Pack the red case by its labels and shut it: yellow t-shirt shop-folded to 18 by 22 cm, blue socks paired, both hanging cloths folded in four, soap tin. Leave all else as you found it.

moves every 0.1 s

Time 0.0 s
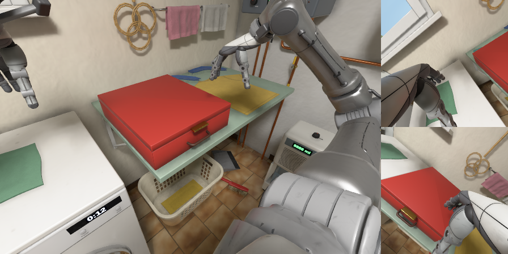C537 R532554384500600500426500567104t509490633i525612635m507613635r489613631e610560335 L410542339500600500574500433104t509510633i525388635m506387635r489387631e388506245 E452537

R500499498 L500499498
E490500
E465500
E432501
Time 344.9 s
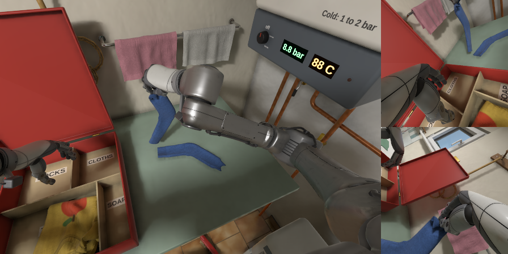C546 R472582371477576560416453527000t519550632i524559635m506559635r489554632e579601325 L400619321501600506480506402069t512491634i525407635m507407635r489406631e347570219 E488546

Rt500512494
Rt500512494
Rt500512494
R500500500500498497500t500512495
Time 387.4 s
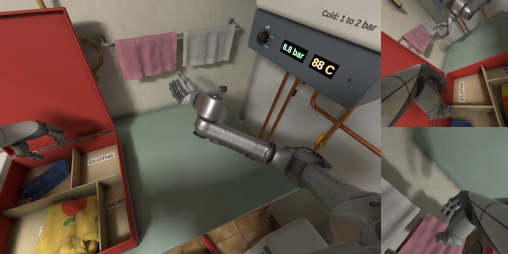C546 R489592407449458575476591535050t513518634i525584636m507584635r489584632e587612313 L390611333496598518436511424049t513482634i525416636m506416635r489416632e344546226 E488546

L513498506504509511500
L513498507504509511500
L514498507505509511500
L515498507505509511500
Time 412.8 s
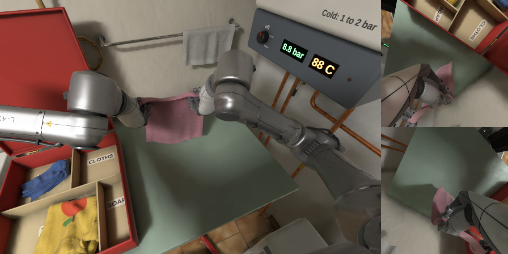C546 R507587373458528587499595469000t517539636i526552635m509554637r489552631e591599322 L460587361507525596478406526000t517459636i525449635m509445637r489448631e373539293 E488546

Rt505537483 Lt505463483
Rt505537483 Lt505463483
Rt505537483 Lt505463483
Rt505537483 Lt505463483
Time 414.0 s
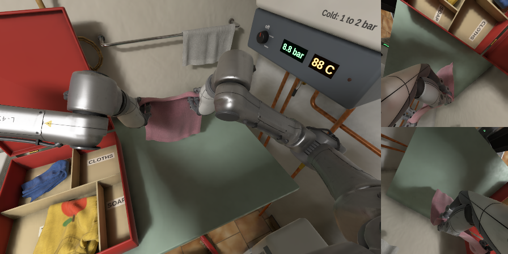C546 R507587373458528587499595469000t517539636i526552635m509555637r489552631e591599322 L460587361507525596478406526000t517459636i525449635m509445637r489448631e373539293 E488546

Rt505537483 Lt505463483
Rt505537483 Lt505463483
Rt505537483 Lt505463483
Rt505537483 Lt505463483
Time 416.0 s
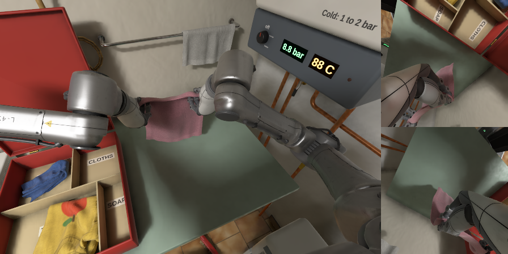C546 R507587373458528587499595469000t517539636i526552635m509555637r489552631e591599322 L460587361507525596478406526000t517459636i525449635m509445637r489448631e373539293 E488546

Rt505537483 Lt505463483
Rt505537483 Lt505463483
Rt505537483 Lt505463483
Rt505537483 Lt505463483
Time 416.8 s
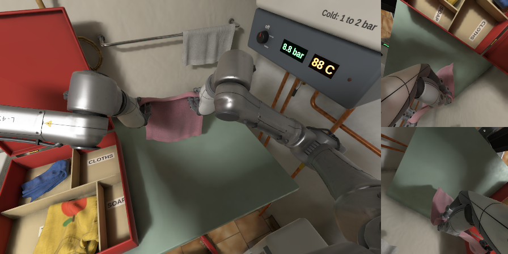C546 R507587373458528587499595469000t517539636i526552635m509555637r489552631e591599322 L460587361507525596478406526000t517459636i525449635m509445637r489448631e373539293 E488546

R500508498498500499500t505537483e506496500 L500508499498500499500t505463483
R501516498496500499500t505537483e512492499 L500517499496500499500t505463483
R502520499495501499500t505537483e510497497 L501521500495501499500t505463483
R502521500495501499500t505537483 L501521501495501499500t505463483
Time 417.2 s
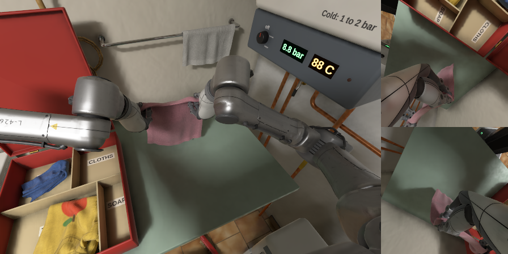C546 R507593373460532585499593464000t517539636i526552635m509555637r489552631e594597321 L460593361508530595478408531000t517459636i525449635m509445637r489448631e373542294 E488546

R501521501494500498500t505537483 L501521501495501498500t505463483
R500519503493500498500t505537483 L500520502494501498500t505463483
R498516509493500498500t505537483 L498517507493500498500t505463483
R496513514493500498500t505537483 L497515512493500498500t505463483
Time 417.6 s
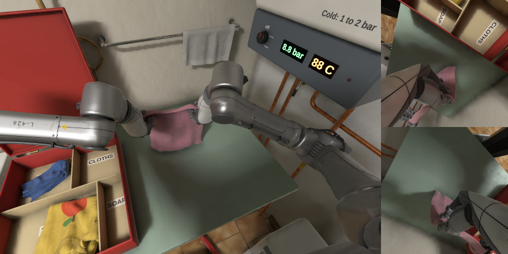C546 R507602375461542582502590455000t517539636i526552635m509555637r489552631e594598320 L460603363510538592476411539000t517459636i525449635m509445637r489448631e374545295 E488546

R495511517493500498500t505537483 L496513516493500498500t505463483
R495511517493500498500t505537483 L495511517493500498500t505463483
R496511516493500499500t505537483 L495511517493500498500t505463483
R496511516494500499500t505537483e486499506 L496510517494500498500t505463483
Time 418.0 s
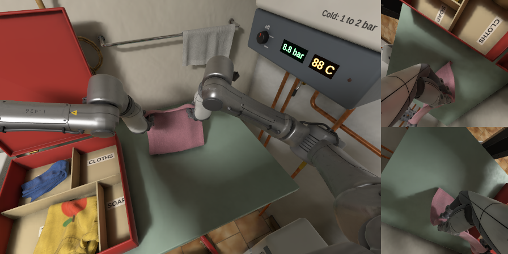C546 R505608382462551577504584446000t517539636i526552635m509555637r489552631e590596323 L458609370511547588473417548000t517459636i525449635m509445637r489448631e376544296 E488546

R496511517494500499500t505537483 L496510517494500499500t505463483
R495511517494500498500t505537483 L495510518493500499500t505463483
R496511517494500498500t505537483 L495511518493500498500t505463483
R496512517494500499500t505537483 L496512517494500498500t505463483
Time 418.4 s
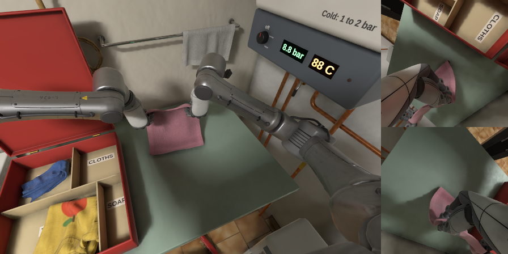C546 R503614390463559572506579438000t517539636i526552635m509555637r489552631e584595326 L456614378512555582471422556000t517459636i525449635m509445637r489448631e380544300 E488546

R496512516495500499500t505537483 L496512516495500499500t505463483
R496512515495500498500t505537483 L496512516495500499500t505463483
R496512516495500498500t505537483 L495512516494500499500t505463483
R496513516495501499500t505537483 L496512516494500498500t505463483
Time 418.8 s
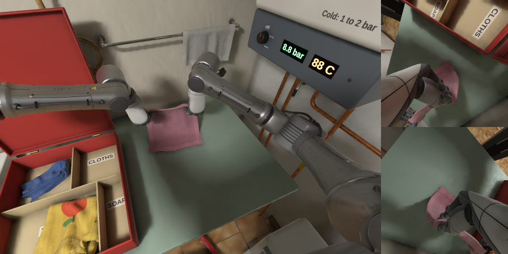C546 R501620397465566566508573432000t517540636i526552635m509555637r489552631e578592329 L454620386513562578470428563000t517459636i525449635m509445637r489448631e384546303 E488546

R496513516495501499500t505537483 L496512517495500498500t505463483
R496512516495500499500t505537483 L495512516495500499500t505463483
R496511515496500499500t505537483 L495512515495500499500t505463483
R497511513497500499500t505537483 L496511515496500499500t505463483
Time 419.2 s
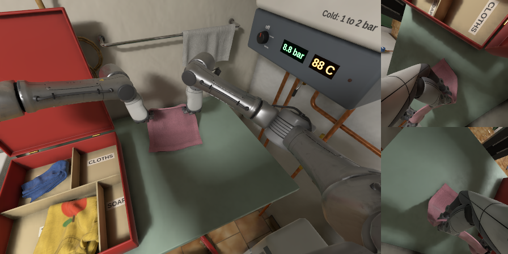C546 R500626404466571561508567427000t517540636i526552635m509555637r489552631e571590332 L453626393515567572469434568000t517459636i525449635m509445637r489448631e390551307 E488546

R497509511497500499500t505537483 L497509512497500500500t505463483
R498506508t505537483 L498506509498500500500t505463483
R499502504499500500500t505537483 L498502504t505463483
Rt505537483 L500500500t505463483
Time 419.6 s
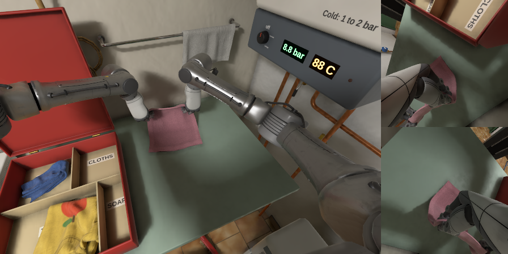C546 R499630408466574559509565424000t517540636i526552635m509555637r489552631e567588333 L452630397516570570468437571000t517459636i525449635m509445637r489448631e395553309 E488546

R500499498t505537483 L500498498500499500500t505463483
Rt505537483 Lt505463483
Rt505537483 L500499499t505463483
Rt505537483 Lt505463483
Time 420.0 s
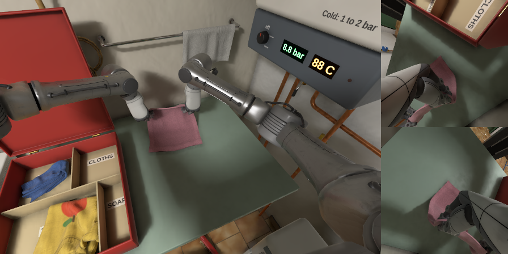C546 R499630409466574559509565424000t517540636i526552635m509555637r489552631e567588334 L451630397515570570468437571000t517459636i525449635m509445637r489448631e395553309 E488546

Rt505537483 Lt505463483
Rt505537483 Lt505463483
R502500493501500500500t505537483 L502500492501501500500t505463483e500499501
R505502485502501500500t505537483 L504502485t505463483
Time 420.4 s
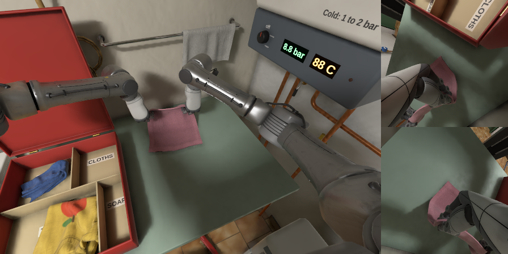C546 R499630407466573559509565425000t517540636i526552635m509555637r489552631e568588333 L452630396516570570468436570000t517459636i525449635m509445637r489448631e394552309 E488546

R506503481t505537483 L504503482502501501500t505463483
R507503482502501500500t505537483 L505504482502501501500t505463483
R506505483t505537483 L504506482t505463483
R505508483500501500500t505537483 L504508483t505463483
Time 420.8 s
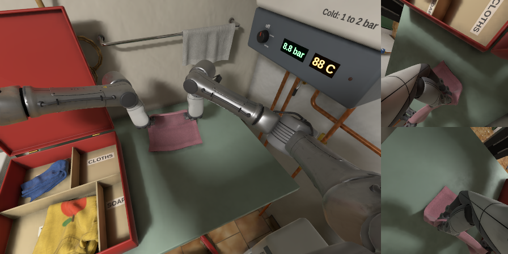C546 R502632400467572562508567426000t517540636i526552635m509555637r489552631e574594330 L454632389516568571470435569000t517459636i525449635m509445637r489448631e390552307 E488546

R505509484t505537483 L503509484499501500500t505463483
R504509484499500500500t505537483 L504510485t505463483
R504510484498500500500t505537483 L504510486499501499500t505463483
R503511485t505537483 L504510486498500499500t505463483
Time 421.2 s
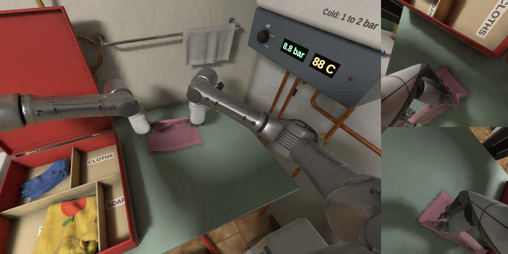C546 R503636393468573561507566425000t517540636i526552635m509555637r489552631e578598327 L455637383517569570470436571000t517459636i525449635m509445637r489448631e388554305 E488546

R503512486498500500500t505537483e501510492 L503511486498500499500t505463483
R503511486498501500500t505537483 L503512486498501500500t505463483
R503512486497501499500t505537483 L502513487497501500500t505463483
R503513487497500499500t505537483 L503513487497500499500t505463483
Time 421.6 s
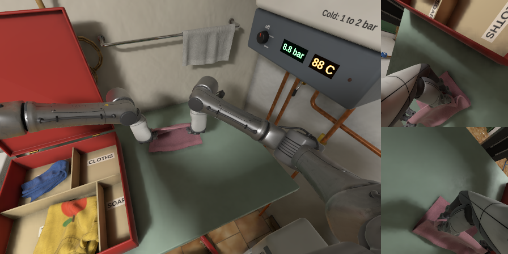C546 R505643388469575558507563423000t517540636i526552635m509555637r489552631e580602323 L456643378518572567470439573000t517459636i525449635m509445637r489448631e387557304 E488546

R502513488496500499500t505537483 L503513488496500499500t505463483
R502513488496500499500t505537483 L502513489496500499500t505463483
R502513489497500499500t505537483 L502512491497500499500t505463483e504505502
R502513491497500499500t505537483 L502512491497500499500t505463483
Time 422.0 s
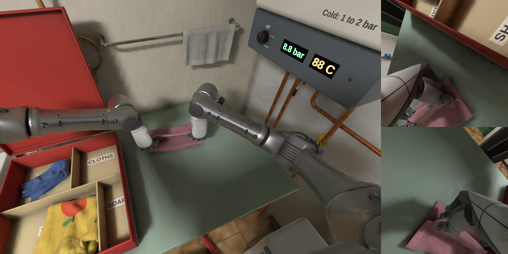C546 R505649383470578555508559420000t517540636i526552635m509555637r489552631e580605321 L457649373519575564469443576000t517459636i525449635m509445637r489448631e387560304 E488546

R502511493497500500500t505537483 L501510493497500500500t505463483
R501509494497500500500t505537483 L500508495497500500500t505463483
Rt505537483 L500505497t505463483
R500501499t505537483 Lt505463483
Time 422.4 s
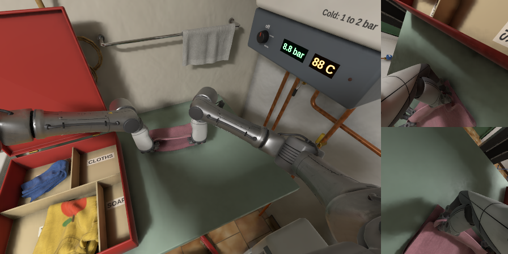C546 R506652381470580552508556418000t517540636i526552635m509555637r489552631e580606320 L458652372519577561469445578000t517459636i525449635m509445637r489448631e388562304 E488546

Rt505537483 L500499498t505463483
Rt505537483 Lt505463483
Rt505537483 Lt505463483
Rt505537483 Lt505463483
Rt505537483 Lt505463483
Rt505537483 Lt505463483
Rt505537483 Lt505463483
Rt505537483 Lt505463483
Rt505537483 Lt505463483
Rt505537483 Lt505463483
R500498499t504535484i494483492m496488493 L499499499t505465484i495515493m496512493
R500497500t503524491i497493497m497494496r500504500 L499498500t503476490i497506496m497506495r500496501
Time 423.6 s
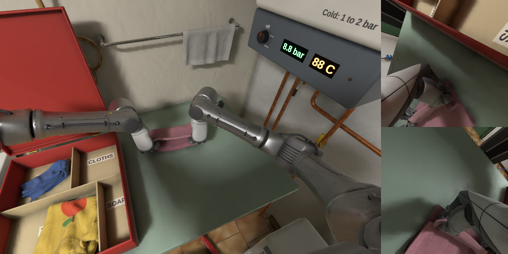C546 R506652382470580552508556418000t517540635i526553635m507555637r489552631e580606320 L457652372519577561469445578000t517459636i525449635m506446637r489448631e388562304 E488546

R500497501t502512497i498499499m498498497 L499497501t502488496i499500499m498502497r500497500
R500497501t500501499i499506500m500505498r500508500 L499497501t500499499i500493501m501495499r500493500
R500497501t501503499i498502499m500501498r500503500 L499497500t500498499i500496500m501498499r500497500
R501497500t500499499i498504499m500504499r500505500 L499497500t500502499i499494500m501495499r500494500
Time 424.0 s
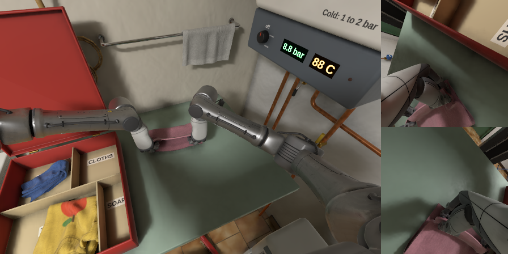C546 R506651383470580552508556418001t517542635i525559636m506559635r489558631e580605321 L457651372519577561469445578000t517458635i525442636m507442635r489442631e388561304 E488546

R501497498t499495499i499506498m500507499r500506500 L500497498t499505499i499492499m501492499r500493500
R501498494t499491499i499511498m500512499r500509500 L501498494t498510499i499487499m500488499r500491500
R502499490t499491500i500509500r500509500 L502499490t498509500i500490500m500490500r500492500
R503499487i501505501m500504501 L502499487i501496501m499496501
